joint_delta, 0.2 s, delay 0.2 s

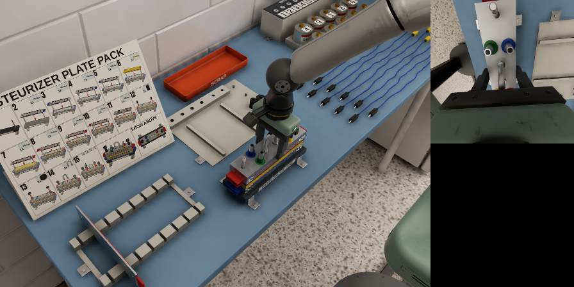R joints -14 28 16 108 -10 45 -55, 476 219 966, 0 0 -100, 100 0 0, 57. Torso joints 548. Base. Camera 95 825 1724, 47 -50 -73, -70 -71 4

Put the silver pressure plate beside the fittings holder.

R502490503498503511497491 B500500500
